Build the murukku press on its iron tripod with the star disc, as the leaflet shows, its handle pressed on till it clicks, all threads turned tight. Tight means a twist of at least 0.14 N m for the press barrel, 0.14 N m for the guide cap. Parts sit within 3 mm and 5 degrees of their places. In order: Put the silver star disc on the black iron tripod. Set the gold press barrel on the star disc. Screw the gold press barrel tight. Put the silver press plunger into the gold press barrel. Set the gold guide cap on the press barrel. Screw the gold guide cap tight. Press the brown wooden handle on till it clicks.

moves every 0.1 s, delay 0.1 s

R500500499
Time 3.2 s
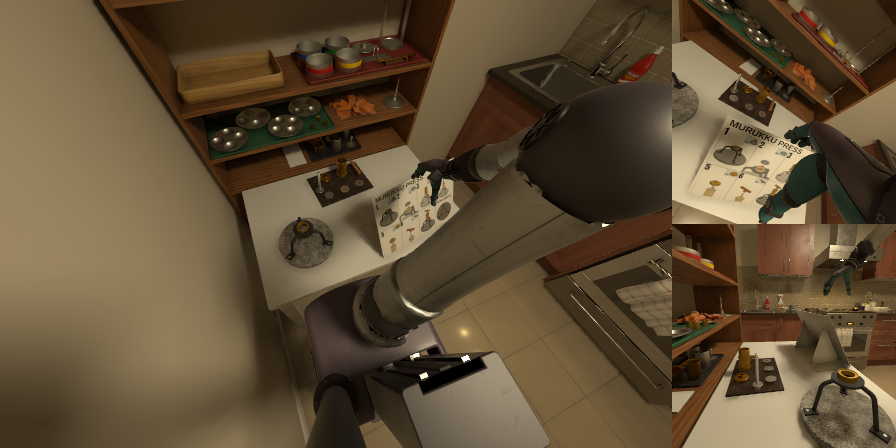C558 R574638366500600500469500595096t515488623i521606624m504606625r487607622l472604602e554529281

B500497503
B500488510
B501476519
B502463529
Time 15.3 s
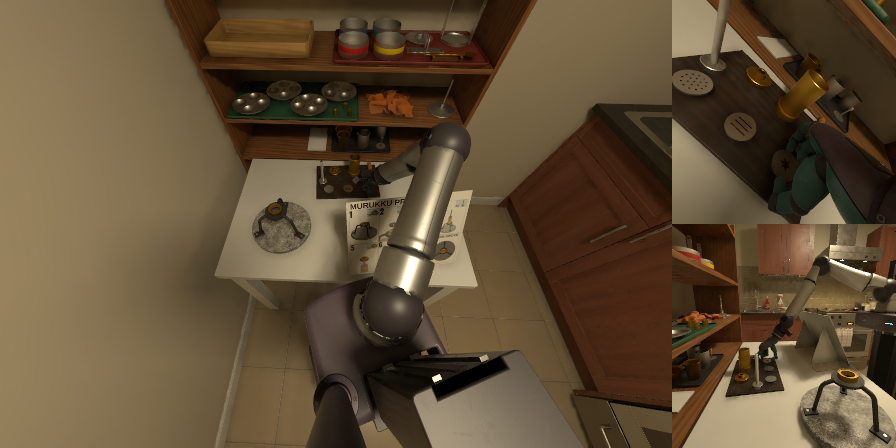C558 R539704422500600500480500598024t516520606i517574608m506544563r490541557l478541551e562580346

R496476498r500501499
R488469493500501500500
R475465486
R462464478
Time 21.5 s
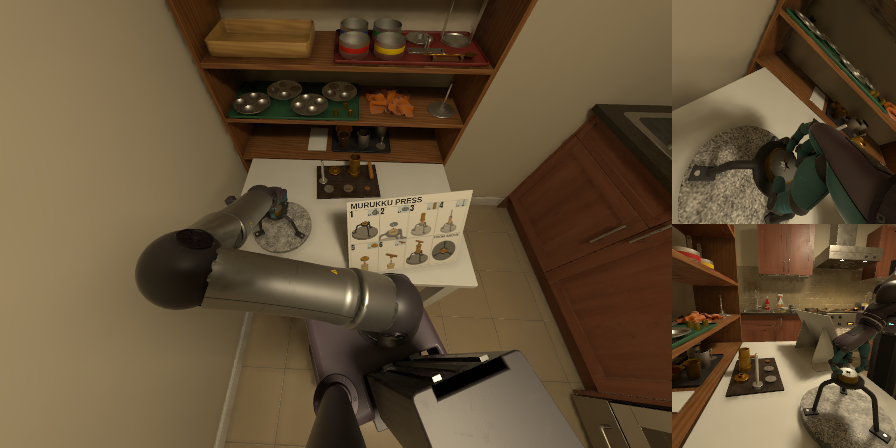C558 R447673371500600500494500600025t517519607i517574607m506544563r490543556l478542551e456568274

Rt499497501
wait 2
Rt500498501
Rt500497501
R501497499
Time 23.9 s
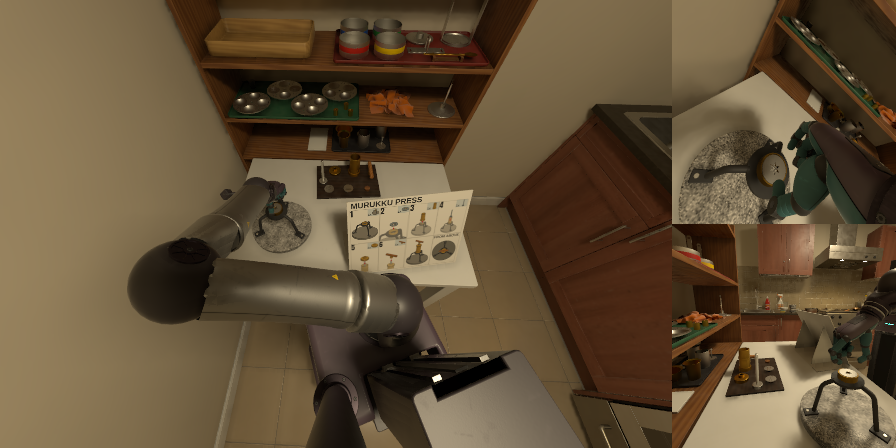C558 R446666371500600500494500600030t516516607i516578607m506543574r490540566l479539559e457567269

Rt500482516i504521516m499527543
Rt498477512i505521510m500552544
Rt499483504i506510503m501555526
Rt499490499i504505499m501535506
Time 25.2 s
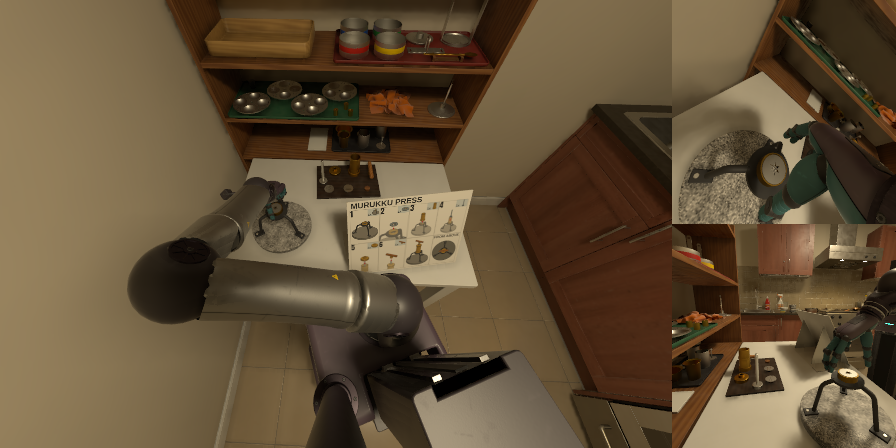C558 R447666372501600500494500600096t515491624i523601625m506603625r490540566l479539560e458565272

R541486539500493501500t500513500i501491500m500488500
R549489546500491501500t499505500m500495500
R552490550500490501500t499503500m500495500
R554491551501490500500i500499500
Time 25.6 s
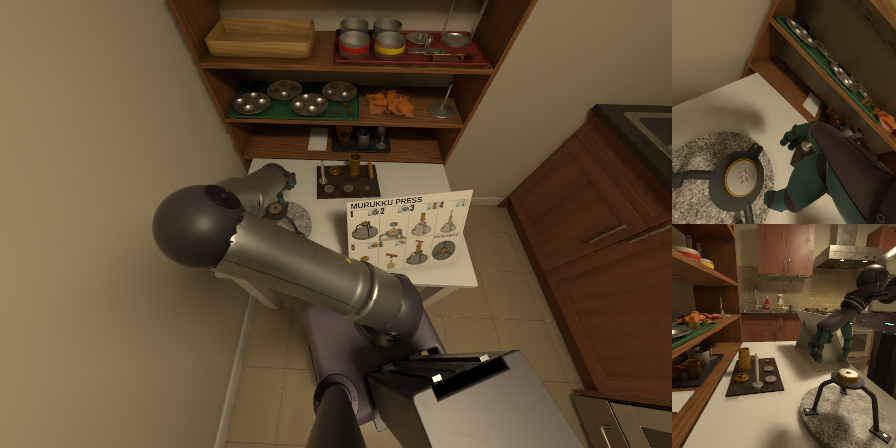C558 R457663381500600499488501599069t515505624i524588625m506590625r490540566l479539560e467555286

R554492552501490500500e564479568
R555494552501490500500e561488562
R555495553501490500500e556496556
R556497552501490501500e550504551
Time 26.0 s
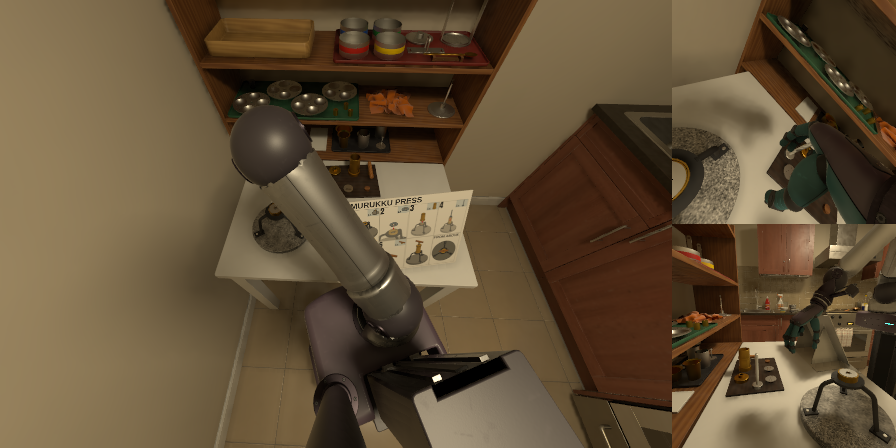C558 R473661397501600499477501597067t515506624i524587625m506588625r490540566l479539560e486548308

R556498552501489501500
R556500552501489501500
R555501552500490500500
R555503552500490500500
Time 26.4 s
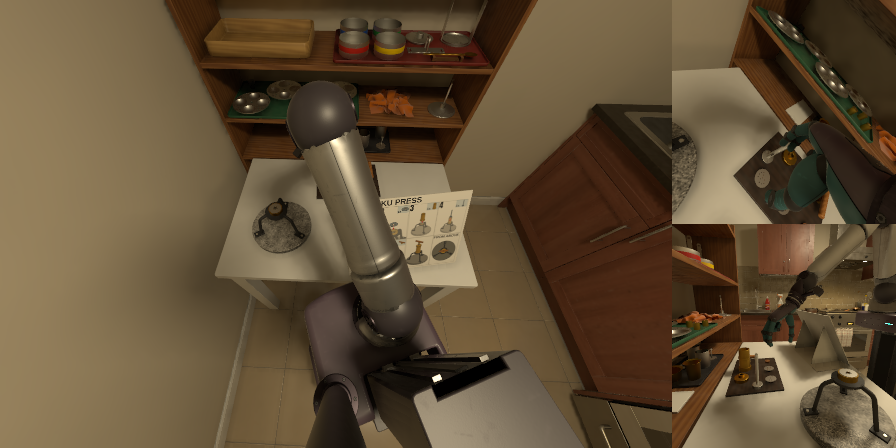C558 R490661414500600500466500594067t515506624i524587625m506588625r490540566l479539560e500550323

R555505551500490500500
R555508551501490501500e533536543
R555510551501490501500
R553514550501490501500
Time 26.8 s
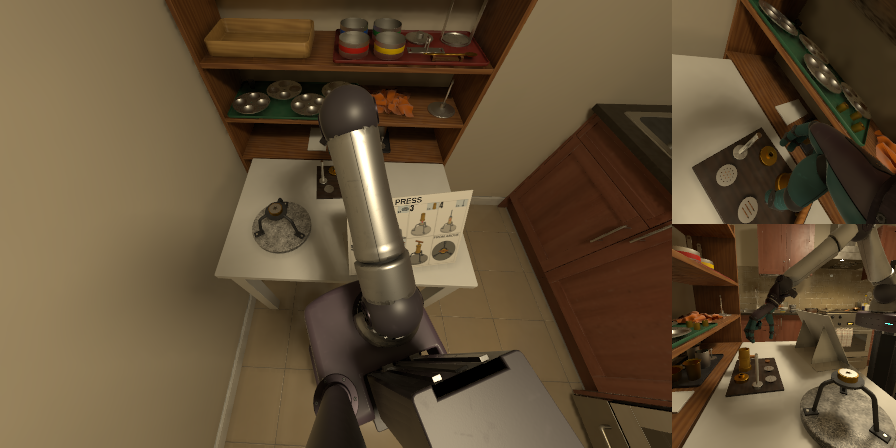C558 R506662430501600499456501590067t515506624i524587625m506588625r490540566l479539560e510558336

R550518546500490500500
R540523537500492500500
R529524526500494500500
R517519514501496500500
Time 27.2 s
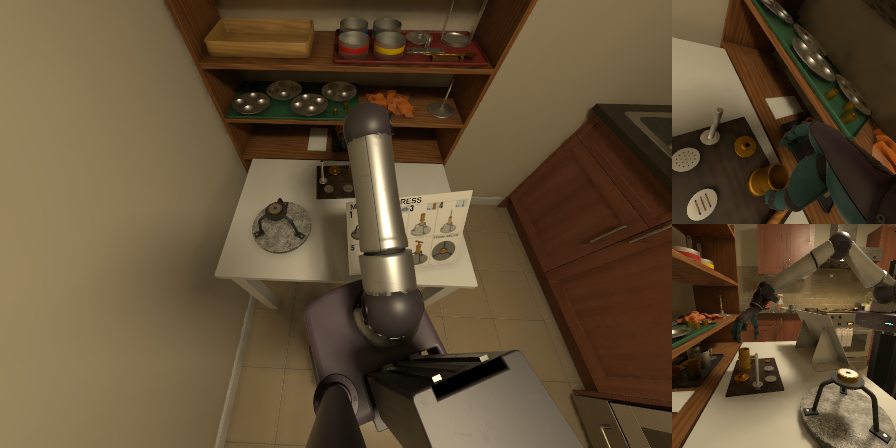C558 R522667445500600499446501584067t515506624i524587625m506588625r490540566l479539560e521573348

hold
hold
hold
hold
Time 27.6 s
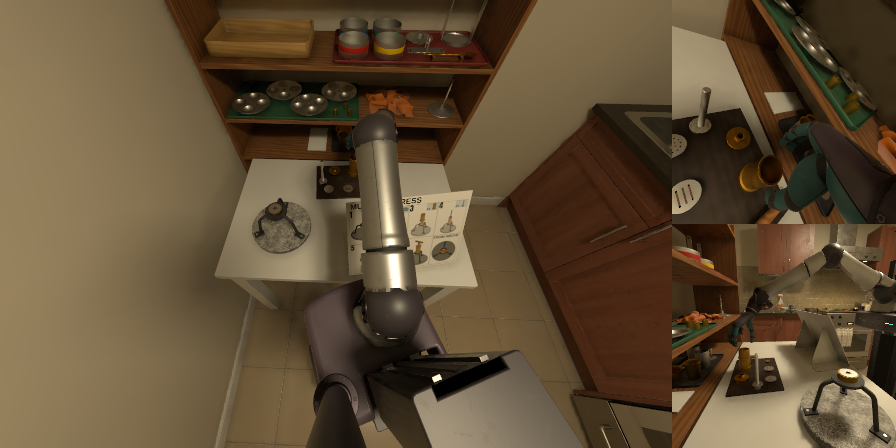C558 R526672449500600500443500582067t515506624i524587625m506588625r490540566l479539560e525580352

hold
hold
R500499499
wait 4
R499499499
hold
hold
R500508499
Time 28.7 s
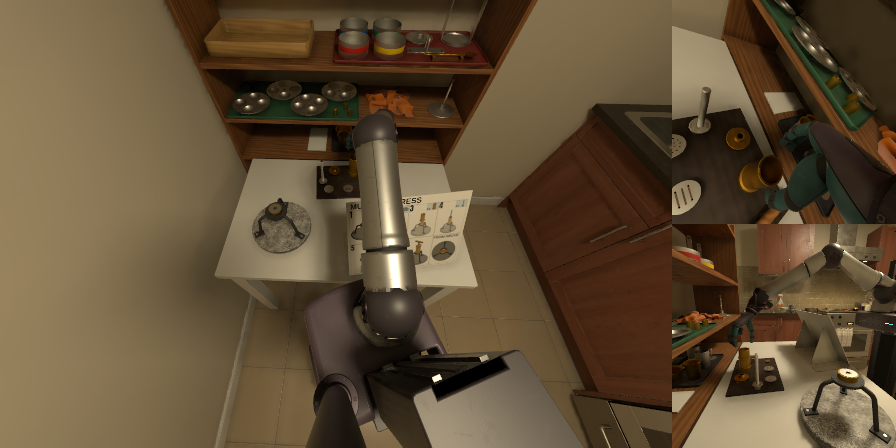C558 R525672449500600500443500582067t515506624i524587625m506588625r490540566l479539560e525580352

R500518499
R500526499
R500528499
R500524499
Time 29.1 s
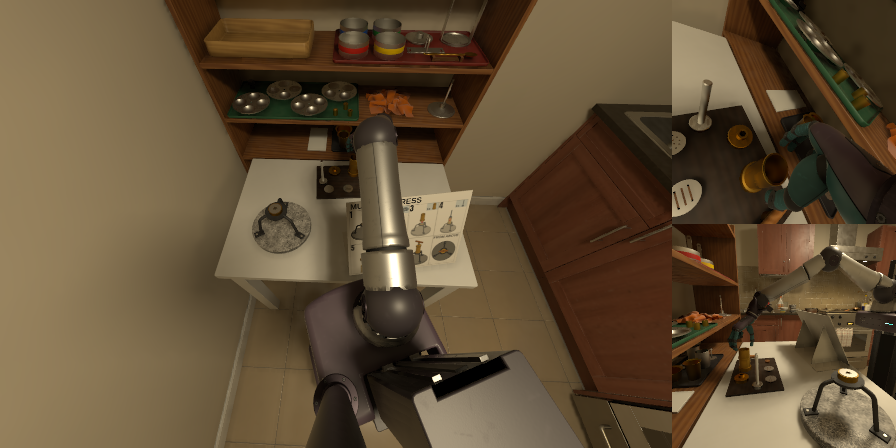C558 R525678449500600500443500582067t515506624i524587625m506588625r490540566l479539560e525582353

R500519499
R499512499
hold
hold
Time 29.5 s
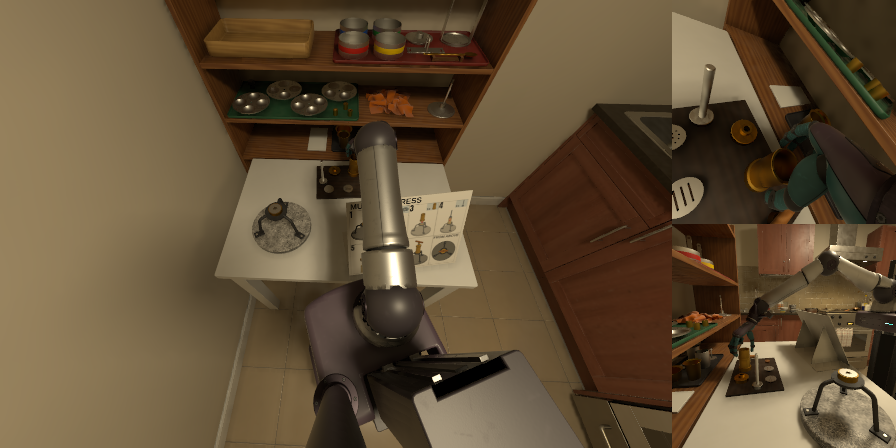C558 R525684449500600500444500583067t515506624i524587625m506588625r490540566l479539560e526586354

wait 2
Rt500504500i500495500m501495500
hold
Rt500504500i500495500m500495500
Rt500504500i500495500m500495500
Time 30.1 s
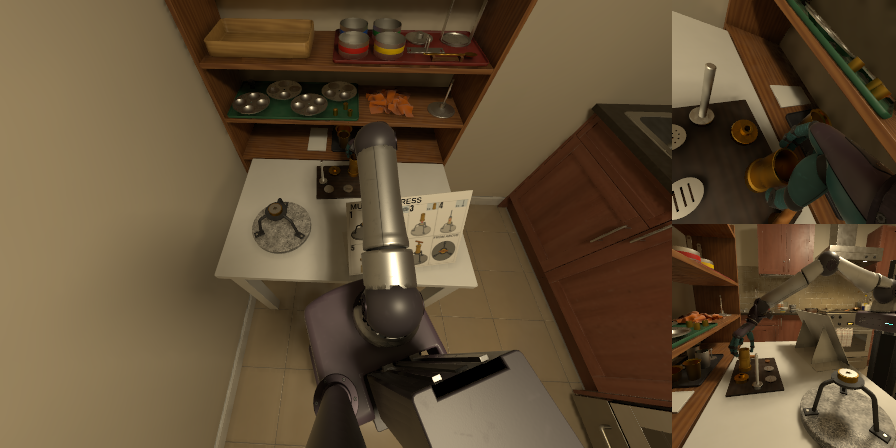C558 R525684449500600500443500582060t515509624i524584625m507584625r490540566l479539560e526587354

Rt500504500i500495500m500495500
Rt500504500i500495500m500495500
Rt500504500i500495500m500495500
Rt500504500i500495500m500495500
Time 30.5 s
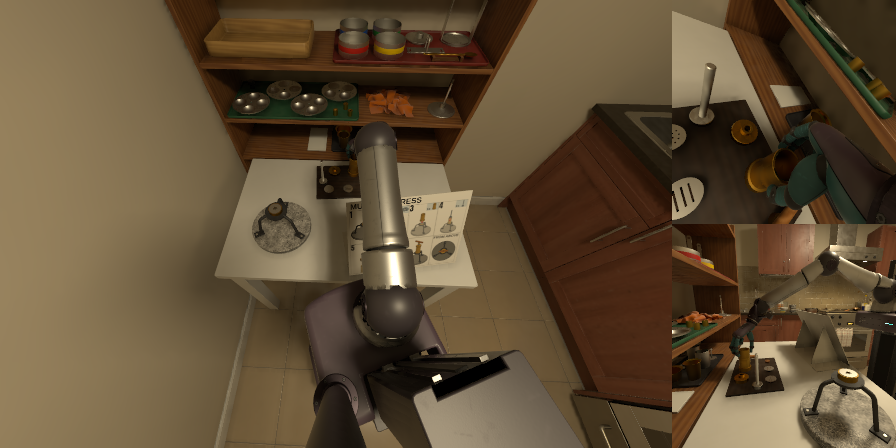C558 R525684449500600500443500582050t515513624i524578626m506578625r490540566l479539560e526587354

Rt500504500i500494500m500498500
Ri499498499m500498499
Rt501513498i499495499m500494498r500501498l500501498
Rt502522496i499491498m499490497r500500497l501500497
R501497499t502523495i499489498m499489497r500500497l501501497
R500493499t502524495i499487498m500487497r500500497l501501497e496499499
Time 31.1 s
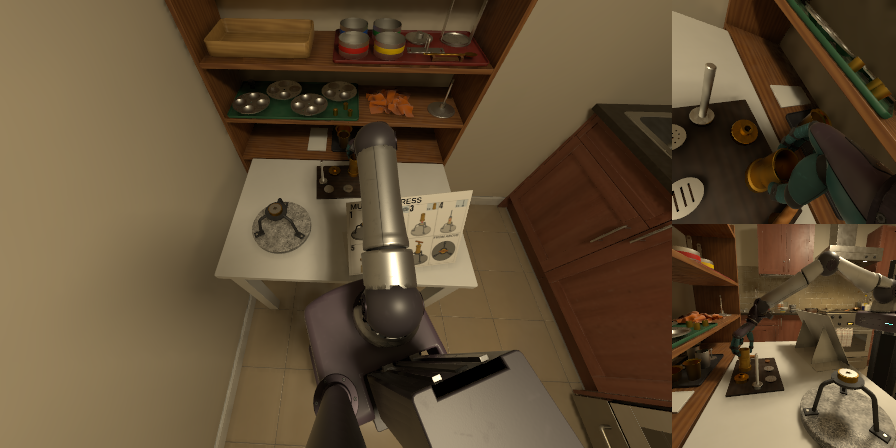C558 R525684449500600500443500582044t515516624i524574625m506575625r490540564l479539558e526587354

R499483498500498500500r500500497e496493498
R497469496500493500500r500500497l500500498e497486495
R490456490500487501500r500500497l500500498e498477491
R483450482500482500500
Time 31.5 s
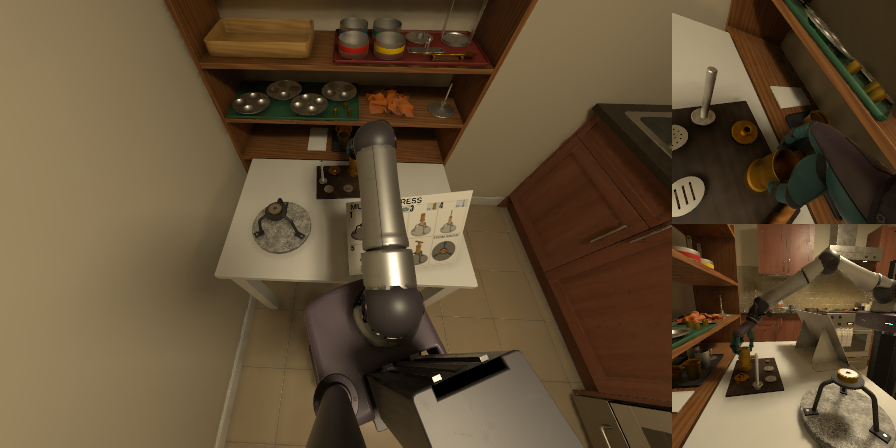C559 R525681448500600500442501581043t515516624i524574626m507575626r490540561l479540555e526585353

R475451474500478500500r500501497l500501498
R468454468500475500500
R464458464500474500500
R462462461500474500500t501524495r499501499l500501499
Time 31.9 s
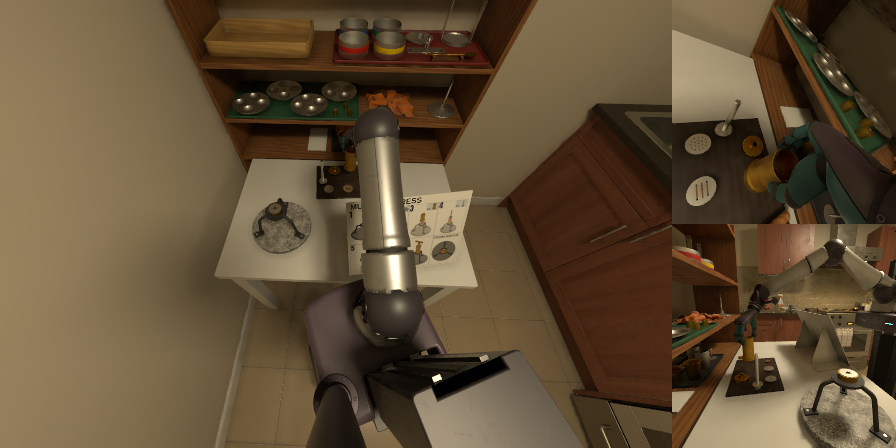C559 R519667442500600500426500567043t515516624i524574626m507575626r490541557l479541552e524575349

R461465460500474500500
R460468459499474501500
R460470459499473500500t502524495m499487496r500502499e487478483
R459471458499473500500e485480483
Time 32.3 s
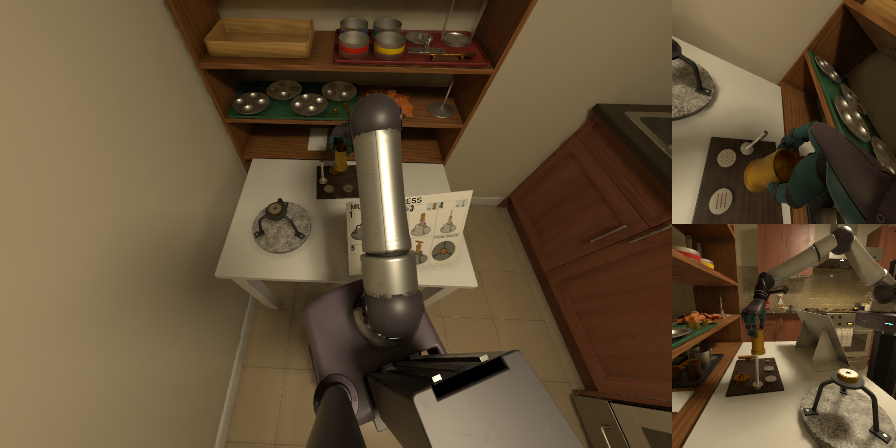C558 R507656430501600501410500544043t514516624i524574626m507575626r490542557l478542551e522564343

R458472458499474500500e484481483
R458473457500474501500e485482483
R458475457500474501500e486483483
R458477456500474500500
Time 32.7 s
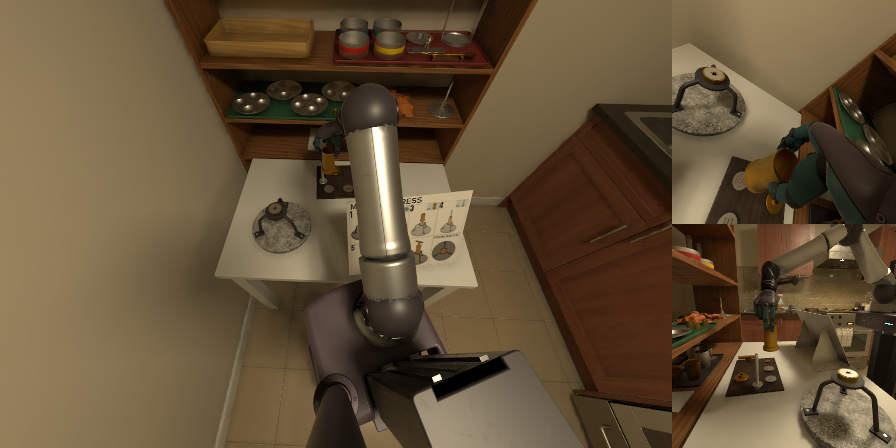C558 R494648418500600500401500517043t514516624i524574626m506575626r490543556l478542551e517558337

R457478456499474500500
R457479456499474500500
R457480456499474500500
R457482456500474500500
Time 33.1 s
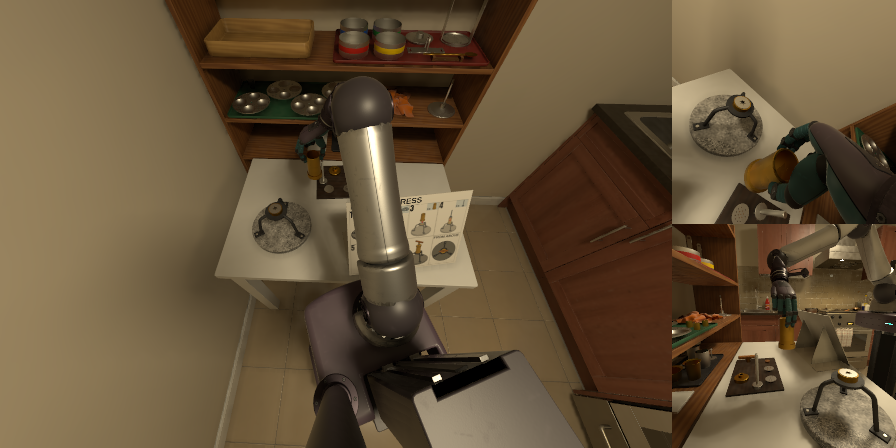C558 R480642404500600500401500489043t514516624i524574626m506575626r490543556l478542551e513552332

R457484455500474500500
R456486455500474500500
R456488455499474500500
R456491455499474500500e479498489
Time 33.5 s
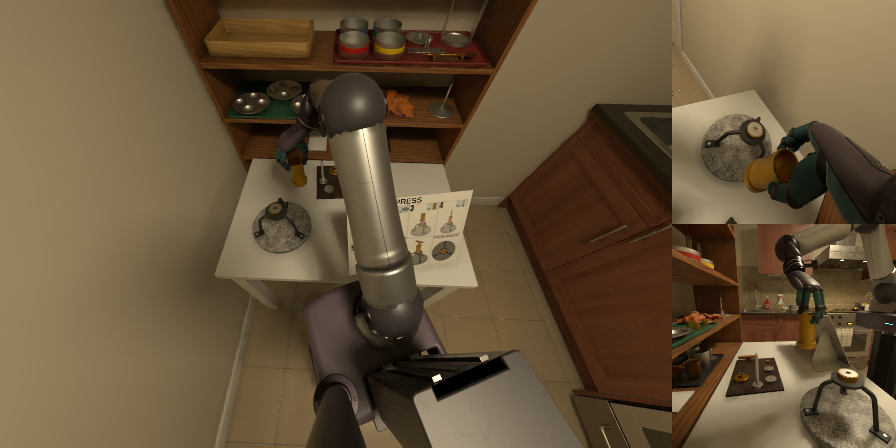C558 R467637391500600500408501462043t514516624i524574626m506575626r490543556l478542551e509549327

R457498455499474500500
R458506456500474501500
R464515462500476500500
R475523473500479500500
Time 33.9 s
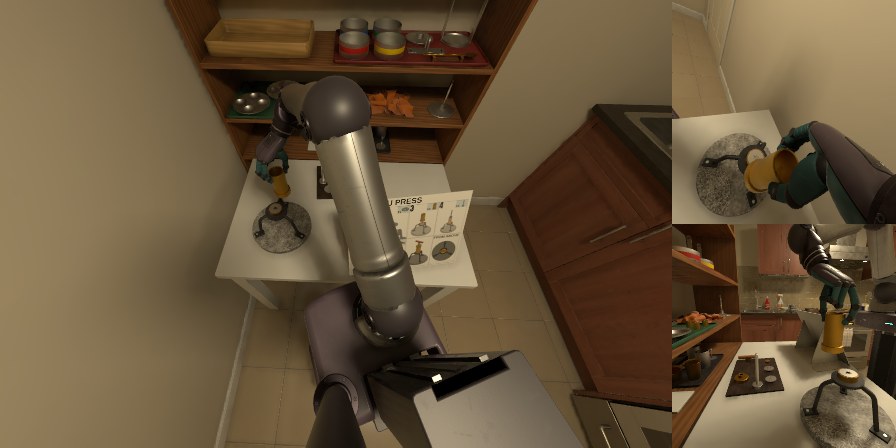C558 R453637377500600500422500438043t514516624i524574626m506575626r490543556l478542551e503549324

R486523484500484500500
R494516492
hold
hold
